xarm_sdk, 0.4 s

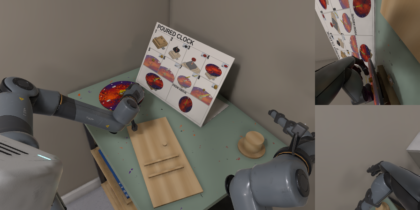R 636 -27 353, 67 73 -16, 70 -68 -21, 96, tips 17 -13 122, 29 106 123, 6 107 125, -18 107 121. L 560 597 60, 2 86 -51, -99 -7 -16, 12, tips 17 -27 108, 26 -67 109, 6 -44 74, -13 -40 67. Camera 129 -144 783, 46 57 -68, 77 -63 -1
right.set_servo_cartesian([636.3, -27.0, 352.9, -128.2, -74.7, -5.2])
right.set_gripper_position(850)
right.move_thumb(16.8, -12.6, 122.0)
right.move_index(29.1, 106.0, 123.5)
right.move_middle(5.6, 106.9, 124.6)
right.move_ring(-18.0, 106.8, 121.1)
left.set_servo_cartesian([560.5, 597.0, 60.0, -162.7, 57.9, -71.3])
left.set_gripper_position(108)
left.move_thumb(16.8, -26.5, 107.8)
left.move_index(25.7, -66.6, 109.3)
left.move_middle(5.6, -43.9, 74.4)
left.move_ring(-13.1, -40.3, 66.6)

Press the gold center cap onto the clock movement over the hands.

right.set_servo_cartesian([635.9, -27.1, 353.1, -128.2, -74.7, -5.2])
left.set_servo_cartesian([561.0, 597.0, 74.6, -169.9, 45.8, -79.7])
left.set_gripper_position(109)
left.move_thumb(16.8, -25.9, 107.7)
left.move_index(25.9, -66.6, 109.3)
left.move_middle(5.6, -43.9, 74.1)
left.move_ring(-13.1, -40.3, 66.8)
